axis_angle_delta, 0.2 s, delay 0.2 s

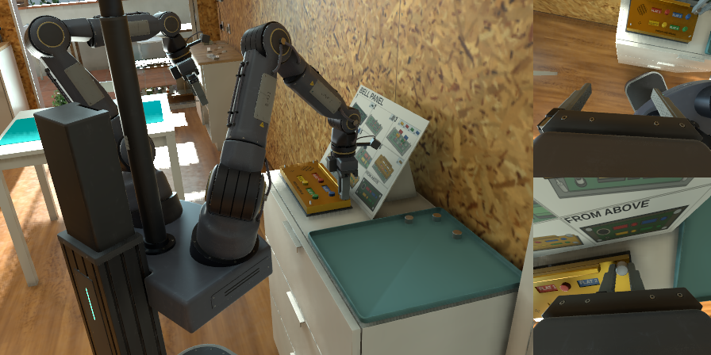R 466 -211 863, 0 0 -100, -64 -77 0, 22. L 336 212 1123, 27 -15 -95, -50 -86 0, 110. Base. Camera -556 -875 1493, 66 62 -43, 66 -75 -7

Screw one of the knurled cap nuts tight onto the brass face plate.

right position: 0.1 -0.1 -0.1; rotation: -0.01 -0.01 -1.00 57.2; gripper: 0.0
left position: 0.0 0.0 0.0
base: 0.0 0.0 0.0
